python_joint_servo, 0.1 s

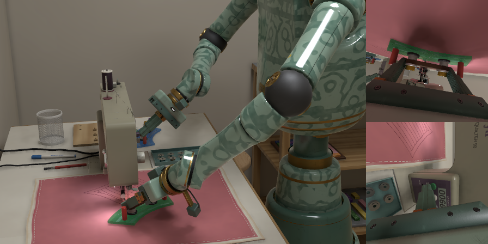R joints 32 40 -74 110 7 -73 9, 458 -149 98, 78 9 -62, 62 8 78, 0. L joints 57 40 -102 74 6 11 -131, 511 157 37, 47 -66 -59, 82 57 1, 94. Torso joints 400. Base. Camera 681 1482 696, -19 -92 -33, -98 21 -2
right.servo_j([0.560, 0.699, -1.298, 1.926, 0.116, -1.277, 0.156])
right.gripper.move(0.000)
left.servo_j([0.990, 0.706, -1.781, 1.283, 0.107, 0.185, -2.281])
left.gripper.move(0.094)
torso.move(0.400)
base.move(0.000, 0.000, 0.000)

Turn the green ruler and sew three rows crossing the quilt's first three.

right.servo_j([0.560, 0.699, -1.298, 1.926, 0.116, -1.276, 0.155])
left.servo_j([0.988, 0.689, -1.783, 1.259, 0.097, 0.197, -2.284])
left.gripper.move(0.086)
